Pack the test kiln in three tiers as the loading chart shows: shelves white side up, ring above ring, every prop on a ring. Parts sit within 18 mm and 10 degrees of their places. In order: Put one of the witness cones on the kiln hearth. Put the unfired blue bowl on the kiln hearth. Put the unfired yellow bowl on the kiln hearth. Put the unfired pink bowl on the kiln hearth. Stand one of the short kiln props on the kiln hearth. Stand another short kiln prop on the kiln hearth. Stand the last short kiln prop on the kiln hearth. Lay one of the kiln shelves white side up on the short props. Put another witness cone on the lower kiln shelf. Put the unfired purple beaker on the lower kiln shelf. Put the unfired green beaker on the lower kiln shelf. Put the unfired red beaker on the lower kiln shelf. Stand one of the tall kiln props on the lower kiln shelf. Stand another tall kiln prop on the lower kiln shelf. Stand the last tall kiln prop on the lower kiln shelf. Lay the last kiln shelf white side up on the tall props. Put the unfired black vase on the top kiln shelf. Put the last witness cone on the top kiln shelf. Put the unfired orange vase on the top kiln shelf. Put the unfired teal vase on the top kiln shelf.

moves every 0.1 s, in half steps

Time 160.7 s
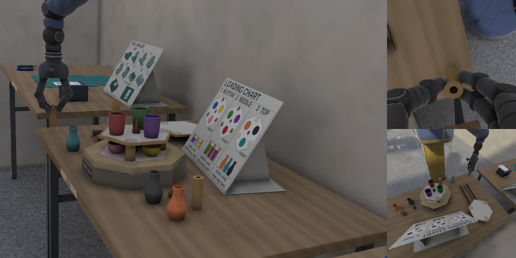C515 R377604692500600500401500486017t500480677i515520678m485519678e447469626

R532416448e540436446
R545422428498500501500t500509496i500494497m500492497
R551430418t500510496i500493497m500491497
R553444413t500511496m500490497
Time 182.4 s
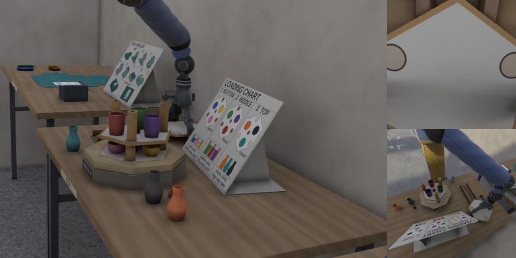C515 R497624706500600500462501592152t500386662i515614663m485614663e454492615

Rt500510505i500494503m500493503
Rt500518509i500486508m500486508
Rt500520510i500484509m500484509
Rt500520511i500482510m500482510
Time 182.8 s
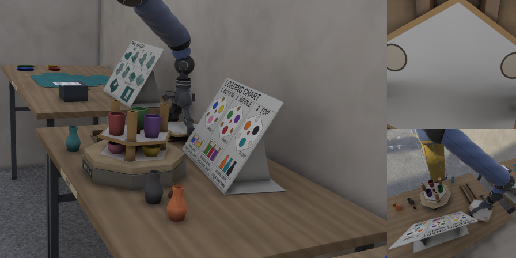C515 R497624706500600499462501592152t500388663i515614663m485613663e454492615

Rt500519510
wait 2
R496498500
R496494500
R497492499
R498488501
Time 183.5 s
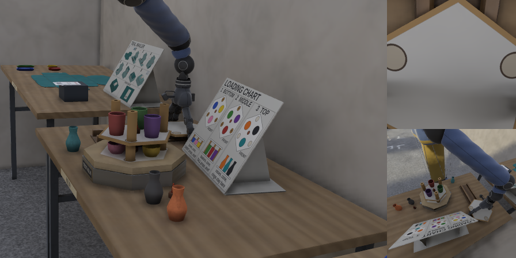C515 R497624706500600499462501592152t500388663i515613663m485613663e454492615

R498484501
R497482499
R497484499
R497484499
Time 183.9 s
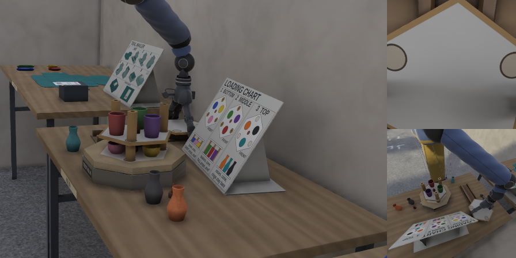C515 R497622706500600499462501592152t500388663i515613663m485612663e455490614

hold
hold
Rt500518509i500483509
R497494499
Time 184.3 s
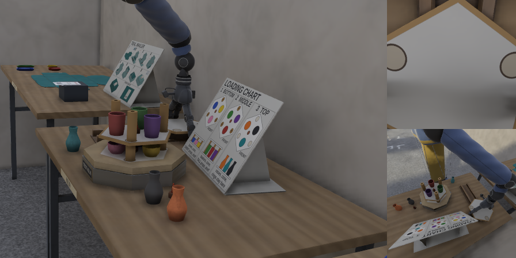C515 R497621706500600499462501592152t500388662i515612663m485612663e455490614

hold
hold
R496494497
hold
hold
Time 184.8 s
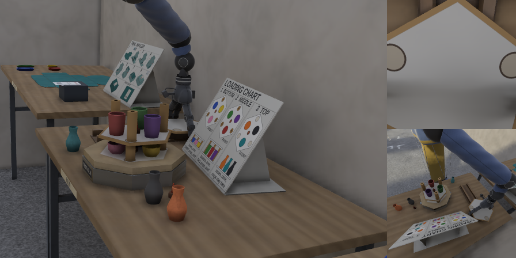C515 R497621705500600499462501592152t500388662i515612664m485612664e455490614

hold
R496482500e495494507
R495470498e499482503
R495456494
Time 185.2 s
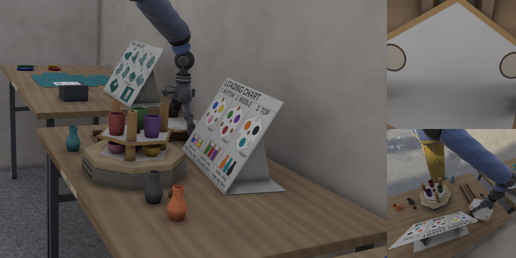C515 R497619705500600499462501592152t500388662i515612664m485612664e456487613

R492450488
R488448477
R486446467
R480440456501500502500
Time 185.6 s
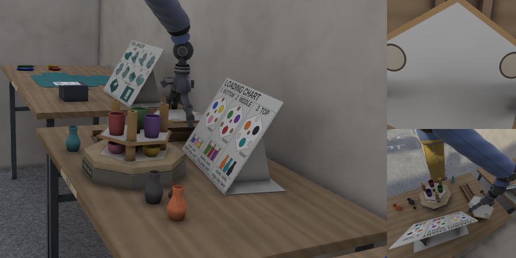C515 R495611702501600499462501592152t500388662i515612664m485612664e462479605

R476438447501498502500
R476440438
R472442436
R472444431e526454436
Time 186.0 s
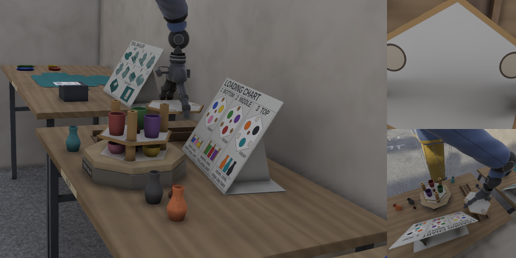C515 R490598689501600500461500592152t500388662i515612664m485612664e470469589

R472446431499498503500
R474448430
R475448428498498501500
R475450428498498501500
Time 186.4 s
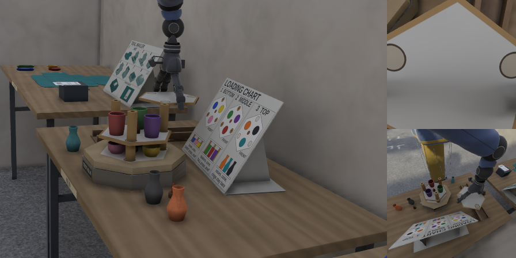C515 R485588674501600501460500592152t500388662i515612664m485612664e475459573

R474452426
R476454425499498503500e512470431
R476454425e510468430
R476456425498498501500e508474431
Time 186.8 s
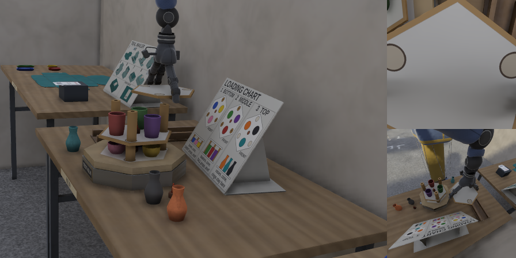C515 R481580660501600501459500591152t500388662i515612664m485612664e478452556

R475458423498496501500e506478428
R477458422e503476427
R477460420e501476426
R477462422e499480427
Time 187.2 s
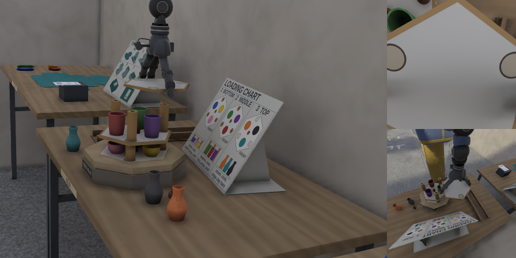C515 R476571641501600501457500590152t500388662i515612664m485612664e479446539

R476466420498498501500e497484423
R477468420e494484422
R477472418498498501500e493484419
R477476418
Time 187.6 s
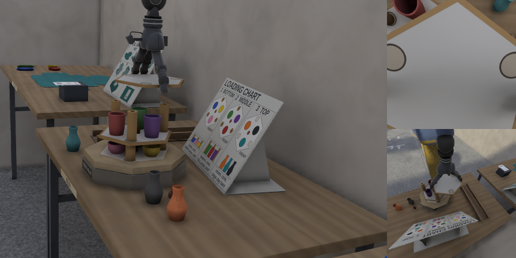C515 R472566624501600501456500590152t500388662i515612664m485612664e478442522

R477480420499498503500
R480490425
R481496431
R481506440e489504447
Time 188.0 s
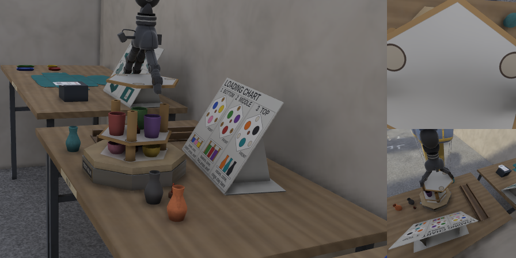C515 R468564608500600501455499589152t500388662i515612664m485612664e476442506

R483514448e491510455
R486524460497498499500e496520466
R489532470e500528478
R493532486e503524487
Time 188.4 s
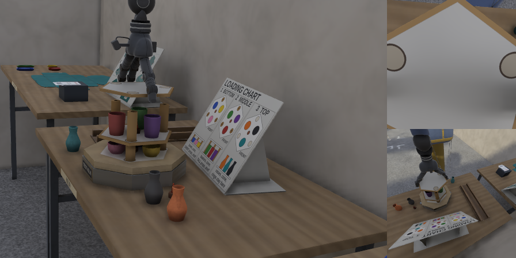C515 R466569599500600500454500589152t500388662i515612664m485612664e475445499

R496530496e504522498
R496526500e504520503
R496518502e503516501
R496506502e501510497
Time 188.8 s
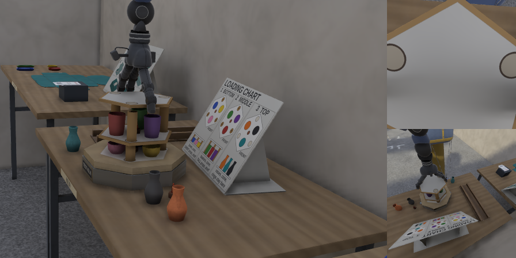C515 R465577598500600500454501589152t500388662i515612664m485612664e476449499

Re500506496
hold
hold
hold
hold
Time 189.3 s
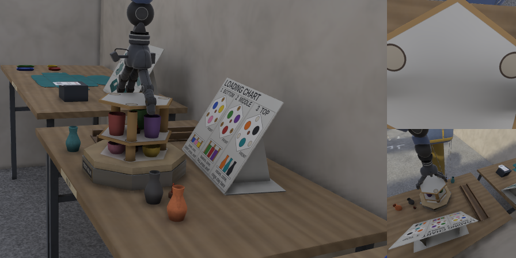C515 R465577598500600500454501589152t500388662i515612664m485612664e476450499

R499494503
hold
hold
R496494502t500517510i500483509m500483509
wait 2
R496496502
